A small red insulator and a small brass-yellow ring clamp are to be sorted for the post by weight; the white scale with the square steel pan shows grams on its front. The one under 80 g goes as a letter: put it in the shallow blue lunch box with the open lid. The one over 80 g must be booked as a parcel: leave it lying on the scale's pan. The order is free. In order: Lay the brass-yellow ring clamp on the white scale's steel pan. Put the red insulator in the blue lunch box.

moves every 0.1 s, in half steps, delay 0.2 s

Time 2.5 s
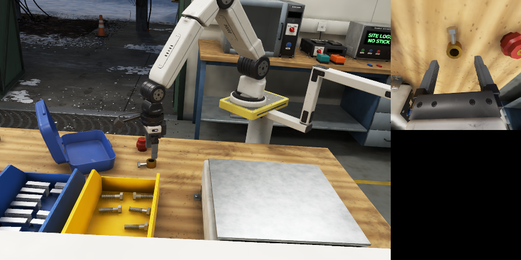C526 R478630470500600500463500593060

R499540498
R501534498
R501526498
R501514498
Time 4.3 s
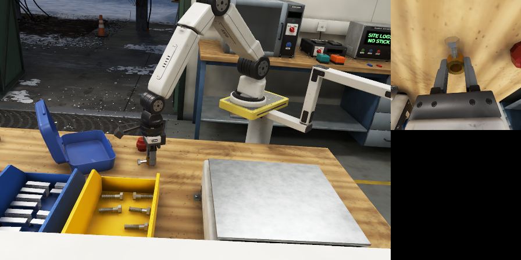C526 R479634469500600500462500593025

R556422445500476500500
R565430440500474500500
R568436437500472500500
R572442433500472500500
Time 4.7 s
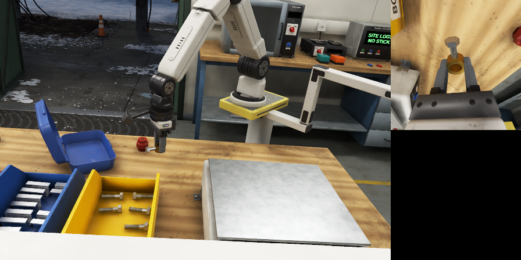C526 R489618459500600500448500586025

R574446432500472500500
R576450433501470498500
R578454433499470498500
R580462432498470499500
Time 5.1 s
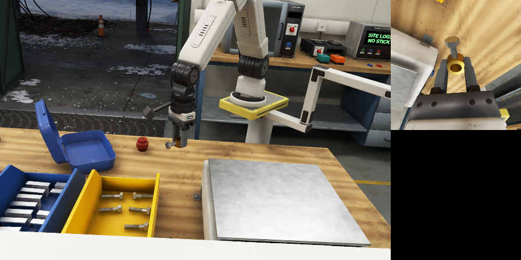C526 R504605445499600500432499573025

R583468430500470500500
R583478428500472500500
R585486429500472500500
R587498430500474500500
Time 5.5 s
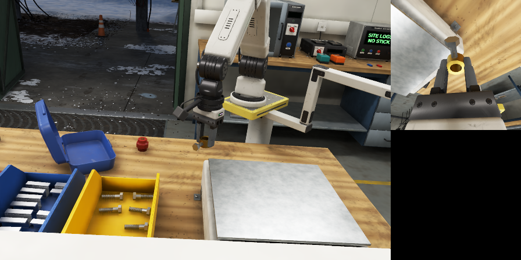C526 R521598431500600500417500556025

R587508430500476500500
R576528439498478499500
R563544450498480499500
R538548469500486500500
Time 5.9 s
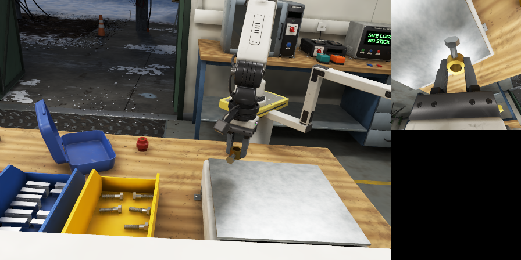C526 R539598416499600500408499540025

R517542484500492500500
R504532495
R500524500498500499523
R499514502
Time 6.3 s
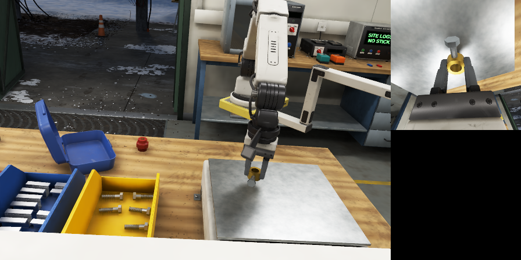C526 R546608410500600500405500532025

hold
hold
hold
hold
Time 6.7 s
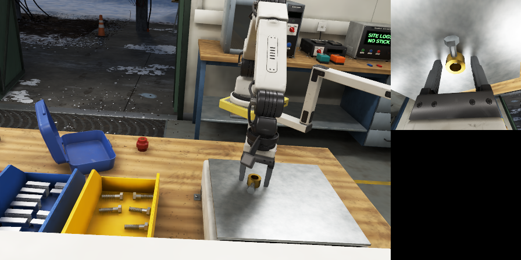C526 R546610410500600500405500532048

R500484500
R501464502
R501448519
R500442542
R501458567
R502480586
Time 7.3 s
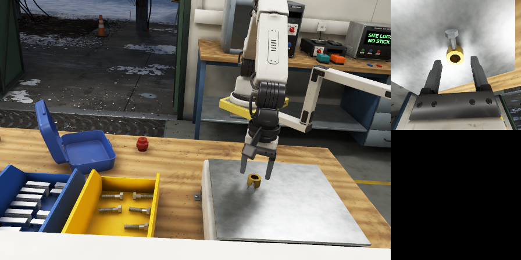C526 R546602413500600499405500532048

R503504597
R503518597
R501524590
R500524579
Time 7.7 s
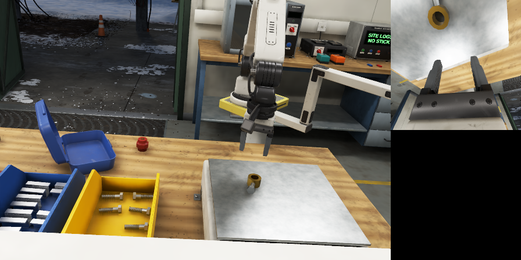C526 R547599431500600499405500532048

R502520559
R503514540
R501506519
hold
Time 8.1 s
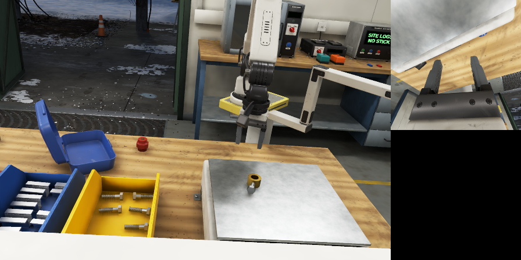C526 R547604446500600499405500532048

hold
hold
R500500500
R492498506502500501520
R475498516500502500500
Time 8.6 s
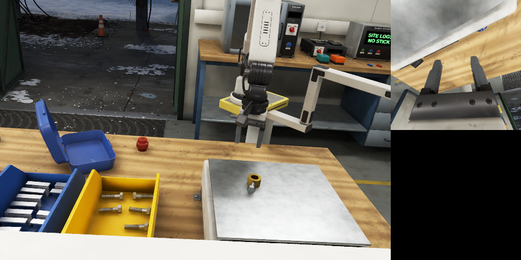C526 R547604447500600500405500532048

R452496530500504500500
R429494542500506500500
R414494552500508500500
R407494554500510500500
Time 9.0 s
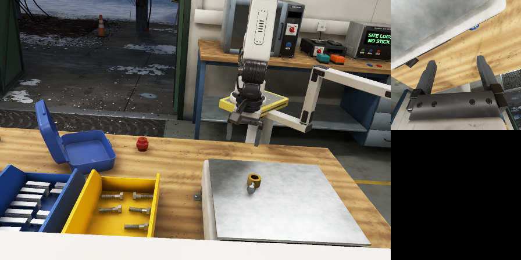C526 R540603452500600500406500534068

R407496556500512500500
R406496558500512500500
R406502558502512501500
R404506557502514501500
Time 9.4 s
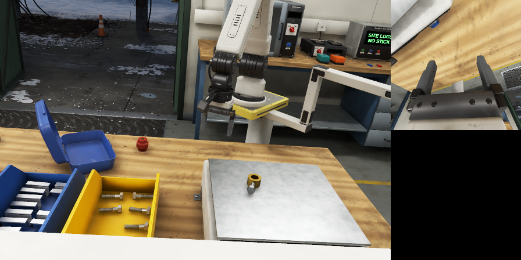C526 R521602463500600499409501541068

R405512556502514501500
R407516556499512502500
R408522557499512502500
R408528557500512500500
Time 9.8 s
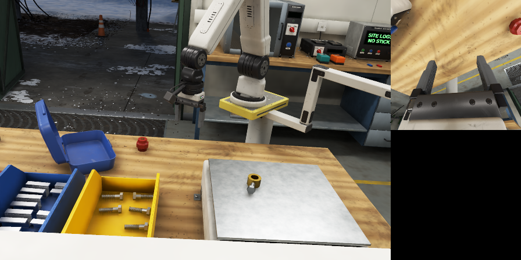C526 R501604475501600500413500550068

R410534553502512501500
R412540551502512501500
R419550549500510500500
R429558544499510502500
